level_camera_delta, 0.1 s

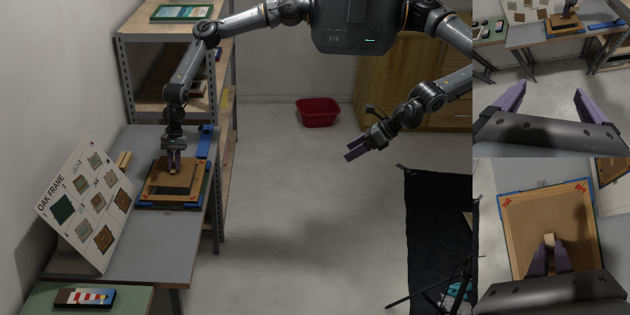R -268 986 1415, -5 93 -36, -100 -3 7, 18. L 355 790 1203, -74 67 10, 32 22 92, 94. Base. Camera 1061, -1 56 83, 100 2 0

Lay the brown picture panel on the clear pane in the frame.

R499514493498500503482 L500500500 B500500500
